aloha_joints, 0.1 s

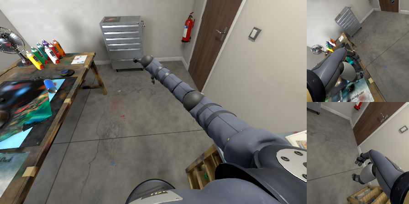R joints 62 11 -42 55 6 -92 72, 724 -222 1004, 0 0 -100, 64 -77 0, 34, tips 14 22 124, 23 71 125, 6 71 125, -10 40 66, -21 39 60. L joints 72 108 -50 110 112 -73 -14, 378 482 1241, 0 0 -100, -94 34 0, 34, tips 15 -22 124, 24 -72 126, 6 -71 125, -10 -40 66, -22 -39 60. Torso joints 789. Base. Head -17 49. Camera 127 -23 1497, 63 -19 -76, -29 -96 0
[1.256, 1.882, -0.870, 1.915, 1.961, -1.282, -0.238, 0.35, 0.015, -0.022, 0.124, 0.024, -0.072, 0.126, 0.006, -0.071, 0.125, -0.010, -0.040, 0.066, -0.022, -0.039, 0.060, 1.075, 0.193, -0.740, 0.963, 0.113, -1.608, 1.252, 0.36, 0.014, 0.022, 0.124, 0.023, 0.071, 0.125, 0.006, 0.071, 0.125, -0.010, 0.040, 0.066, -0.021, 0.039, 0.060, 0.789, 0.000, 0.000, 0.000, -0.296, 0.855]

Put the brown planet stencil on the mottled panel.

[1.258, 1.886, -0.871, 1.917, 1.964, -1.281, -0.240, 0.36, 0.015, -0.022, 0.124, 0.024, -0.072, 0.126, 0.006, -0.071, 0.125, -0.010, -0.040, 0.065, -0.021, -0.039, 0.060, 1.072, 0.195, -0.739, 0.972, 0.113, -1.612, 1.253, 0.36, 0.015, 0.022, 0.124, 0.023, 0.071, 0.125, 0.006, 0.071, 0.125, -0.010, 0.040, 0.066, -0.021, 0.039, 0.060, 0.789, -0.055, 0.000, 0.000, -0.298, 0.855]
